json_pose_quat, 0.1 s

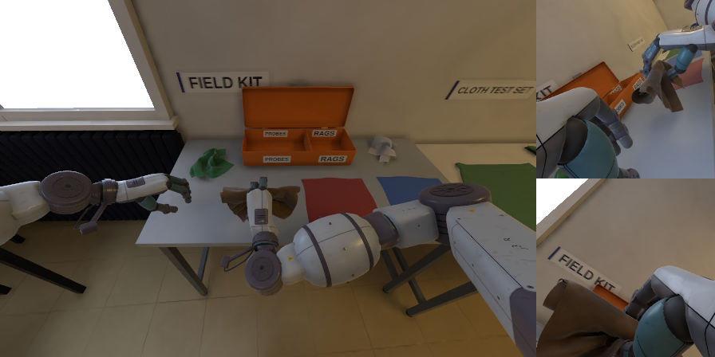R 602 30 969, 85 1 -53, 53 1 85, 13, tips 22 42 151, 30 75 154, 6 76 153. L 578 286 952, 22 -32 -92, -55 74 -39, 30, tips 22 -33 153, 30 -84 154, 6 -84 155. Base. Head 0 45. Camera 197 0 1445, 71 0 -71, 0 -100 0
{"right": {"position": [0.602, 0.030, 0.969], "rotation": [0.344, 0.614, 0.621, 0.344], "gripper": 0.013, "thumb": [0.022, 0.042, 0.151], "index": [0.030, 0.075, 0.154], "middle": [0.006, 0.076, 0.153]}, "left": {"position": [0.578, 0.286, 0.952], "rotation": [0.056, -0.307, 0.931, -0.189], "gripper": 0.030, "thumb": [0.022, -0.033, 0.153], "index": [0.030, -0.084, 0.154], "middle": [0.006, -0.084, 0.155]}, "base": [0.000, 0.000, 0.000], "head": [0.001, 0.786]}

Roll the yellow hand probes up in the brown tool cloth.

{"right": {"position": [0.598, 0.030, 0.976], "rotation": [0.384, 0.590, 0.598, 0.384], "gripper": 0.001, "thumb": [0.023, 0.048, 0.150], "index": [0.029, 0.071, 0.153], "middle": [0.006, 0.075, 0.153]}, "left": {"position": [0.580, 0.287, 0.955], "rotation": [0.059, -0.302, 0.929, -0.204], "index": [0.030, -0.083, 0.154]}}
